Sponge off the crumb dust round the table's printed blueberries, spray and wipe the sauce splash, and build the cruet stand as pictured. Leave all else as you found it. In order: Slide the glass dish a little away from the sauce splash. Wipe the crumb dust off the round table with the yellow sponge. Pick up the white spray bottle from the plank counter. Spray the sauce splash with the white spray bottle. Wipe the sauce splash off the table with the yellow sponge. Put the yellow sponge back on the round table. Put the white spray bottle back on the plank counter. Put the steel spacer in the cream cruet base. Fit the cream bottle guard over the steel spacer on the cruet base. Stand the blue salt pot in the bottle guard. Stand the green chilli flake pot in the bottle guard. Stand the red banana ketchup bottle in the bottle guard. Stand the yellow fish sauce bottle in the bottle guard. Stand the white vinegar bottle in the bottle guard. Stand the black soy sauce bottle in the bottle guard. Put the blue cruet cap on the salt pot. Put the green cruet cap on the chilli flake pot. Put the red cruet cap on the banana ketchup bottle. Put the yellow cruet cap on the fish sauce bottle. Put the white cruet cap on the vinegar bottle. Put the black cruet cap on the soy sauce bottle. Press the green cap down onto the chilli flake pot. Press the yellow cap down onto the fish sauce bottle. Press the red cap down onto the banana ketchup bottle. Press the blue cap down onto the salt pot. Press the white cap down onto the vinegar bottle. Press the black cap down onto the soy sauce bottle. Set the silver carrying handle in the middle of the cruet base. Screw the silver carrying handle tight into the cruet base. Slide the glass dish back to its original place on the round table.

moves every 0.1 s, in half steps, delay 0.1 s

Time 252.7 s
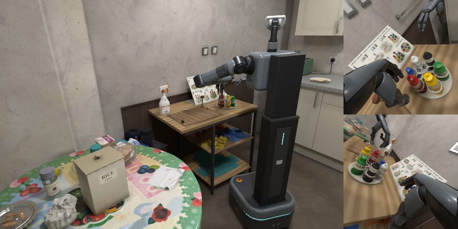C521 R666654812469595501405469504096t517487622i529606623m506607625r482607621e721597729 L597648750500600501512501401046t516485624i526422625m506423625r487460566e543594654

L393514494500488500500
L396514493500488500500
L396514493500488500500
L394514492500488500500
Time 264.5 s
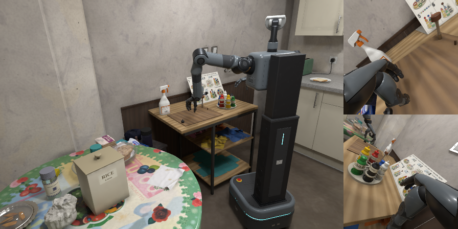C521 R667654812469595501405469504096t517487622i529606623m506607625r482607621e721597729 L527669692500600501563501422046t517484624i526422625m506422625r487460567e541546624

L424518428498484499500
L439522442500486500500
L462530462
L483528481500496500500
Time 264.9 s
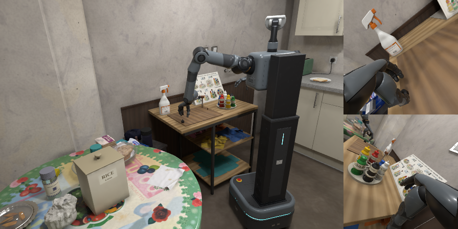C521 R667654812469595501405469504096t517487622i529606623m506607625r482607621e721597729 L512675677500600501570500429046t517484624i526422625m506422625r487460567e540548622

L494514494
hold
hold
hold
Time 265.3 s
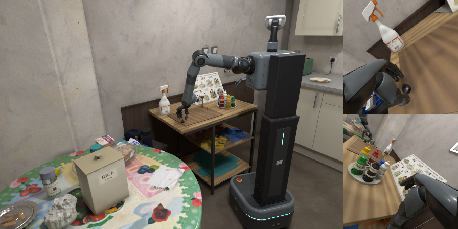C521 R667654812469595501405469504096t517487622i529606623m506607625r482607621e721597729 L511677677500600500571500429046t517484624i526422625m506422625r487460567e540550621

hold
L496512500
L491526499
L494532499
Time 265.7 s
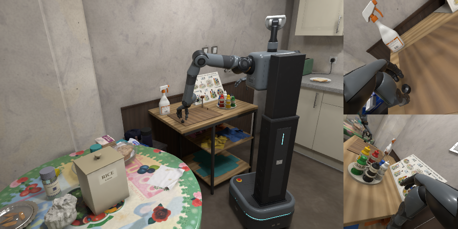C521 R667654812469595501405469504096t517487622i529606623m506607625r482607621e721597729 L511679677500600500571500429046t517484624i526422625m506422625r487460567e540554619

L497530501
L500518500
hold
hold
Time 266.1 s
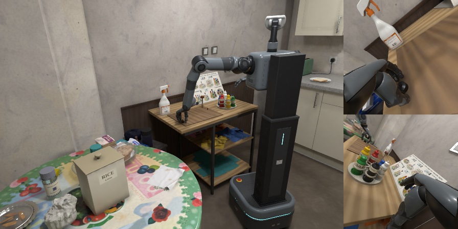C521 R666654812470595501405469504096t517487622i529606623m506607625r482607621e721597729 L510684677500600500571500429046t517484624i526422625m506422625r487460567e539559617

hold
L500500500
Lt500495500i499506500m500506500
hold
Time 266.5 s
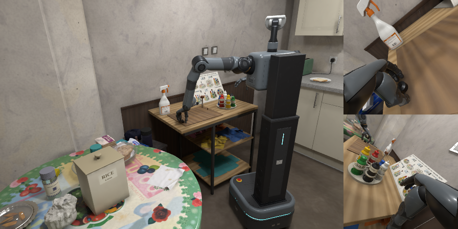C521 R667654812469595501405469504096t517487622i529606623m506607625r482607621e721597729 L510684677500600500571500429044t517484624i526423625m506423625r487460567e539559617

L500498500t500495500i499506500m500506500
Lt500495500i499507500m500506500
Lt500495500i499507500m500506500
Lt500495500i499507500m500506500
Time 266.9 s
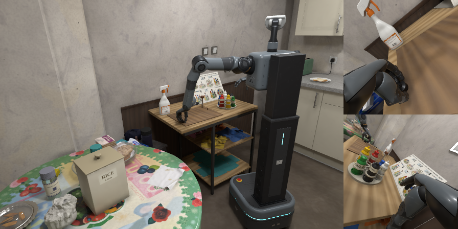C521 R667654812469595501405469504096t517487622i529606623m506607625r482607621e721597729 L510683677500600500571500429027t517476624i525433625m506433625r487460567e539559617

Lt500495500i499507500m500506500
Lt500495500i499507500m500506500
Lt500500499i500502499m500506499
Lt500496499i500504499m500502499
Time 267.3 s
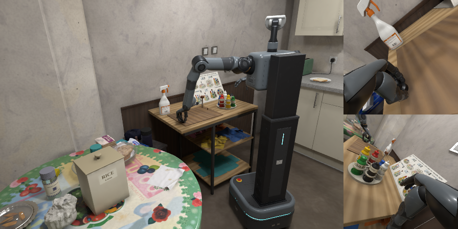C521 R667654812469595501405469504096t517487622i529606623m506607625r482607621e721597729 L510683677500600500571500429021t517476624i525438625m506438625r487460567e539559617

Lt500491498i500505498m500502498r500500499
Lt501487497i499506498m500503498r500500497
Lt501490498i500505499m500503499
L500500500r500500497
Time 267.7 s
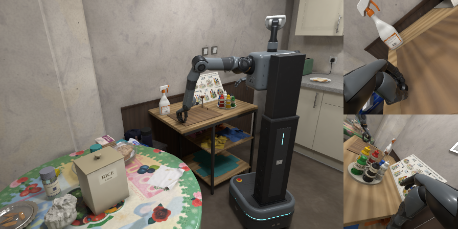C521 R667654812469595501405469504096t517487622i529606623m506607625r482607621e721597729 L510683677500600500571500429020t516474624i525438625m506437625r487459564e539559617

Lr500500497
Lr500500497
hold
Lt502491498i500506498m500504498r500500497
hold
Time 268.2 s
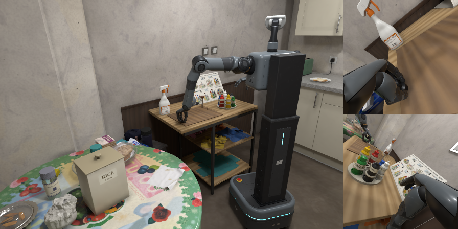C521 R667654812469595501405469504096t517487622i529606623m506607625r482607621e721597729 L510683677500600500571500429020t516474624i525438625m506437625r487459561e539559617

Lt502490498r500499497
hold
hold
L505468503t501489498r500499499
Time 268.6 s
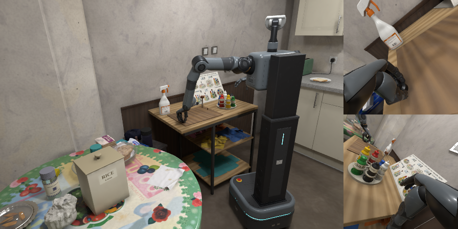C521 R667654812469595501405469504096t517487622i529606623m506607625r482607621e721597729 L510683677500600500571500429019t517474624i525438625m506438624r487459558e539559617

L515440511500502500500i499506498
L541442533500508500500t501488497i499507498m500504499r500499499
L570460554500514500500
L583470564500516500500
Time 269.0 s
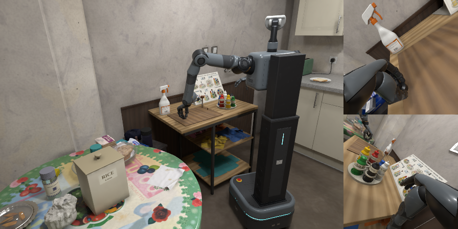C521 R667654812469595501405469504096t517487622i529606623m506607625r482607621e721597729 L516673681500600501568501427019t517473624i525438625m506437625r486458557e541547623

L585476565500516500500m500505498
L584478567500518500500
L584478567500518500500
L584476567500516500500
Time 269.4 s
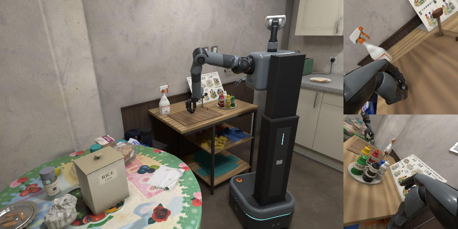C521 R667654812470595501405470504096t517487622i529606623m506607625r482607621e721597729 L534668696500600500558500419019t517473624i525438625m506437625r486457556e540550622

L586476568503516499500
L584476567503516499500e491560499
L584476567502518501500e490564506
L584476567500518500500
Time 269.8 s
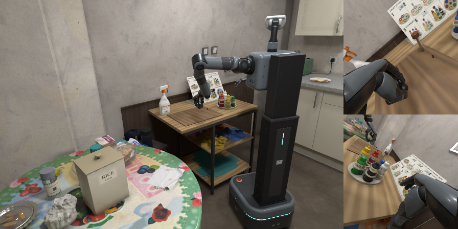C521 R667654812469595501405469504096t517487622i529606623m506607625r482607621e721598729 L553663711501600501549501413019t517473624i525438625m506437625r486457556e538562622

L584476567500516500500
L584476567500516500500
L584476567502516501500
L584476567502516501500
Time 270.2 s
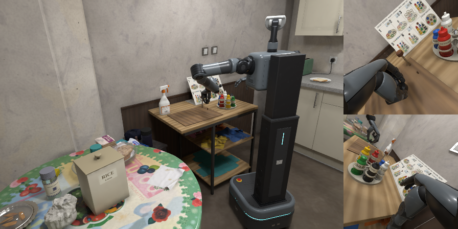C521 R667654812470595501405470504096t517487622i529606623m506607625r482607621e721598729 L573657727501600501536501407019t517473624i525438625m506437625r486457556e537579629

L584476567500516500500e511564569
L584476567501516498500e516554576
L584476567501516498500
L584476567500516500500
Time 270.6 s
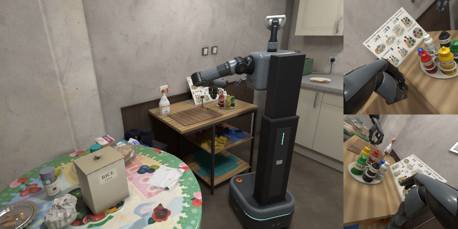C521 R667654812470595501405469505096t517487622i529606623m506607625r482607621e721597729 L592652741501600501524501403019t517473624i525438625m506437625r486457556e541593645

L584476567502516501500
L584476567503516499500
L584476567501516498500
L584476567501516498500e544510588
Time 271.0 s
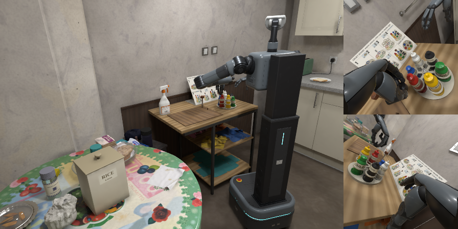C521 R667654812470595501405470505096t517487622i529606623m506607625r482607621e721597729 L610647756501600501512501401019t517473624i525438625m506437625r486457556e550600664

L584476567501516498500
L584474567503516499500
L582480566503516499500
L569504556500514500500
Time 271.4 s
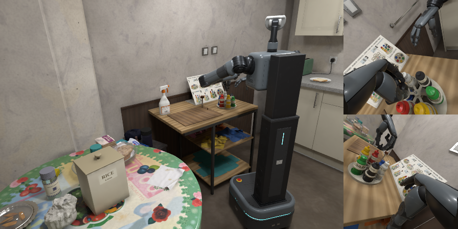C521 R667654812470595501405470505096t517487622i529606623m506607625r482607621e721598729 L626643769501600502502502400019t517473624i525438625m506437625r486457556e561601681

L552534542500510500500
L526550522503506499500
L506550506
L497534498501500498500
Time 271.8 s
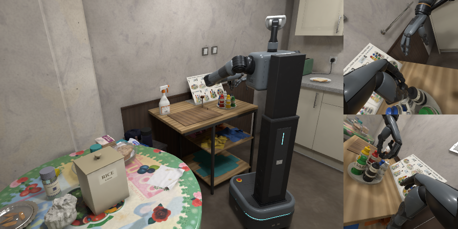C521 R667654812469595501405469505096t517487622i529606623m506607625r482607621e721597729 L635650776501600502495502400019t517473624i525438625m506437625r486457556e568604686

L497516498t503489498
L498506499
hold
hold
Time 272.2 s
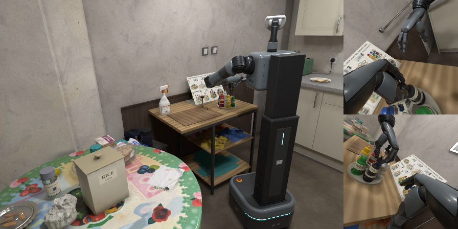C521 R667654812469595501405469504096t517487622i529606623m506607625r482607621e721597729 L635653776502600502495502400019t518474624i525438625m506438625r486457556e568605685

hold
L500506500501500498500e497496501
L500514500t500489497
L500520500501500498500
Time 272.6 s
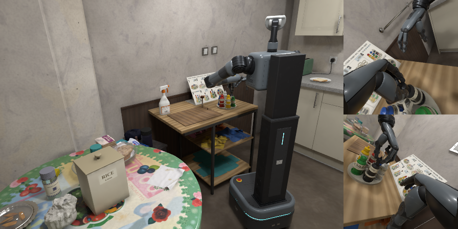C521 R667654812469595501405469504096t517487622i529606623m506607625r482607621e721597729 L635655776502600502495502400019t518474624i525438625m506438625r486457556e568605685

L500518500
L500510500
hold
hold
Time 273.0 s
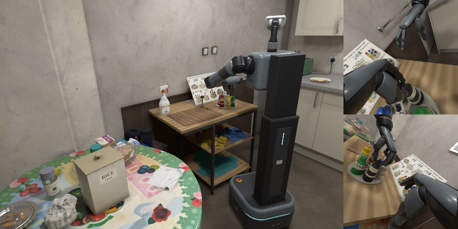C521 R667654812469595501405469504096t517487622i529606623m506607625r482607621e721597729 L635657776503600503495503400019t517474624i525438625m506438625r486457556e569606685

Lt501492498i500506498m500503499
Lt500497500i500502500m500501500
Lt500501500i500499500m500499500
Lt500501500i500498500m500499500
Lt500502500i500498500m500498500
Lt500502500i500498500m500497500
